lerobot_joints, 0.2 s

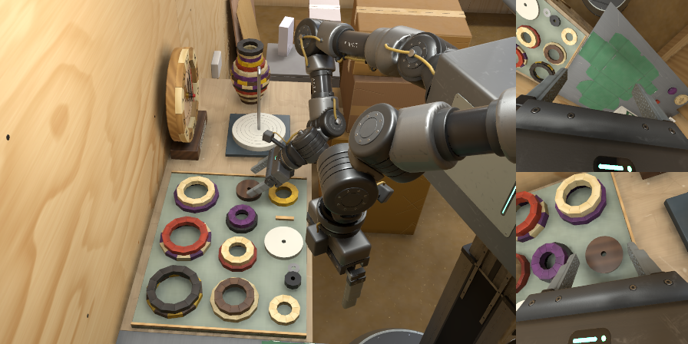R joints 34 73 -105 125 52 -65 -106, 377 -479 60, 62 -33 -71, -47 -88 0, 82. L joints 145 0 -135 110 -31 39 -161, 454 59 395, 0 0 -100, 0 100 0, 110. Torso joints 915. Base. Camera 741 461 1091, -26 -66 -70, -93 37 0
{"right_j1.pos": 33.5, "right_j2.pos": 73.1, "right_j3.pos": -105.3, "right_j4.pos": 125.3, "right_j5.pos": 52.2, "right_j6.pos": -65.0, "right_j7.pos": -106.4, "right_grip.pos": 75, "left_j1.pos": 145.4, "left_j2.pos": -0.4, "left_j3.pos": -135.3, "left_j4.pos": 110.2, "left_j5.pos": -30.7, "left_j6.pos": 39.2, "left_j7.pos": -161.2, "left_grip.pos": 100, "t1.pos": 915.1, "forward.pos": 0.0, "left.pos": 0.0, "turn_left.pos": 0.0}

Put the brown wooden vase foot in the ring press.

{"right_j1.pos": 34.4, "right_j2.pos": 72.8, "right_j3.pos": -104.9, "right_j4.pos": 122.5, "right_j5.pos": 45.8, "right_j6.pos": -64.0, "right_j7.pos": -100.3, "right_grip.pos": 75, "left_j1.pos": 145.4, "left_j2.pos": -0.4, "left_j3.pos": -135.3, "left_j4.pos": 110.1, "left_j5.pos": -30.7, "left_j6.pos": 39.2, "left_j7.pos": -161.2, "left_grip.pos": 100, "t1.pos": 915.1, "forward.pos": -0.1, "left.pos": 0.0, "turn_left.pos": 0.0}
